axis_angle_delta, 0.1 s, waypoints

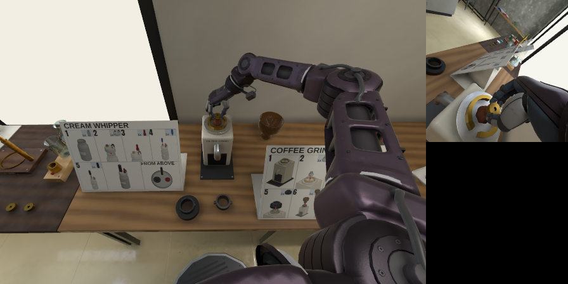R 560 -225 262, 0 0 -100, 32 95 0, 15, tips 14 25 104, 20 52 105, 6 53 105, -8 34 48, -18 34 43. Base. Head -22 51. Camera 121 -31 702, 58 -23 -78, -37 -93 0

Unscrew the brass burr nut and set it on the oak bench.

position: 0.0 0.0 0.0; rotation: 0.00 0.01 1.00 27.3; gripper: 0.1; thumb: 0.1 2.2 -0.9; index: -0.2 -1.2 -0.4; middle: -0.1 -1.1 -0.5; ring: 0.0 0.0 0.1; little: 0.0 0.0 0.0
base: 0.0 0.0 0.0
head: 0.5 0.0
